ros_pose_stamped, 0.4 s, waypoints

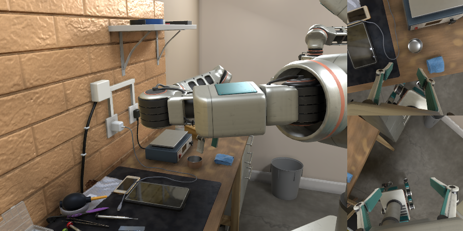R 486 -232 252, 0 0 -100, 0 -100 0, 144. L 458 327 124, 9 10 -99, 36 -93 -6, 78. Camera -417 860 560, 87 -39 -29, -42 -91 -3
right_pose: {position: {x: 0.4863, y: -0.2323, z: 0.2519}, orientation: {x: -1.000, y: 0.000, z: 0.001, w: 0.001}}
right_gripper: {position: 0.1439}
left_pose: {position: {x: 0.4580, y: 0.3267, z: 0.1244}, orientation: {x: -0.981, y: -0.180, z: -0.055, w: 0.039}}
left_gripper: {position: 0.0785}

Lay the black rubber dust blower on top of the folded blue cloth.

right_pose: {position: {x: 0.4864, y: -0.2322, z: 0.2517}, orientation: {x: -1.000, y: 0.000, z: 0.000, w: 0.000}}
left_pose: {position: {x: 0.4527, y: 0.5052, z: 0.1359}, orientation: {x: -0.895, y: -0.417, z: -0.121, w: 0.104}}
